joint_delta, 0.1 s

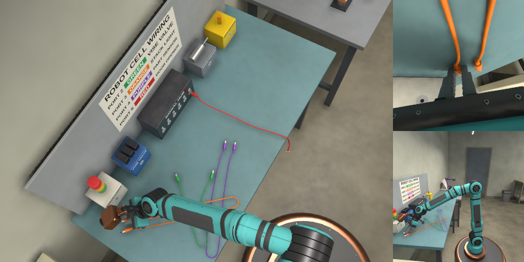R joints -7 2 117 44 32 -66, 736 168 838, 51 44 -74, -65 76 0, 13. Camera 236 185 2381, 26 -28 -92, -87 -48 -10

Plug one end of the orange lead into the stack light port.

R498484492469505580488
